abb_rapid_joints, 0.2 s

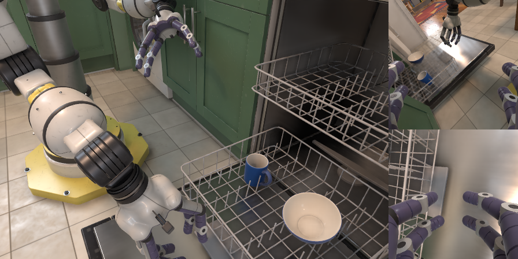R joints 4 -10 37 92 10 -72 91, 611 -538 75, 43 8 -90, -58 -74 -35, 51, tips 29 -44 234, 29 33 235, -29 33 235, -29 -33 235. L joints -13 28 -22 123 67 -53 9, 435 55 350, 25 -85 -46, -92 -6 -39, 202, tips 29 117 235, 29 -117 234, -29 -117 234, -29 117 234. Torso joints 494. Camera 713 -929 736, -14 80 -58, 98 17 -1
T_ROB_R: MoveAbsJ [4.3,-10.1,37.2,92.0,9.6,-71.9,90.7], vmax, fine, tool0;
T_ROB_R: g_MoveTo 51.2;
T_ROB_R: Set_thumb [29.5,-43.9,234.4];
T_ROB_R: Set_index [29.5,32.9,234.5];
T_ROB_R: Set_middle [-29.5,32.9,234.5];
T_ROB_R: Set_ring [-29.5,-33.2,234.5];
T_ROB_L: MoveAbsJ [-13.4,28.2,-21.7,122.9,67.3,-53.3,9.0], vmax, fine, tool0;
T_ROB_L: g_MoveTo 201.7;
T_ROB_L: Set_thumb [29.5,116.9,234.5];
T_ROB_L: Set_index [29.5,-116.9,234.5];
T_ROB_L: Set_middle [-29.5,-116.9,234.5];
T_ROB_L: Set_ring [-29.5,116.9,234.5];
Set_torso [493.9];

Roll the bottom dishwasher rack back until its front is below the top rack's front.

T_ROB_R: MoveAbsJ [8.5,-9.7,38.4,86.9,6.2,-74.0,95.8], vmax, fine, tool0;
T_ROB_R: g_MoveTo 37.6;
T_ROB_R: Set_thumb [29.5,-31.9,234.4];
T_ROB_R: Set_index [29.5,28.9,234.5];
T_ROB_R: Set_middle [-29.5,28.9,234.5];
T_ROB_R: Set_ring [-29.5,-28.2,234.5];
T_ROB_L: MoveAbsJ [-13.4,28.3,-21.7,122.8,67.6,-53.2,8.7], vmax, fine, tool0;
